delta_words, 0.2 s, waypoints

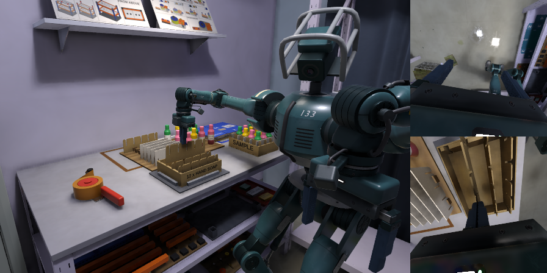R -98 354 1075, -4 100 -3, 66 0 -75, 2. L 216 273 340, 0 100 0, -46 0 89, 110. Base. Camera 512, 0 29 96, 100 0 0

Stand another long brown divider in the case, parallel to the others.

R down 7 tipright 1 close 2 B500500500
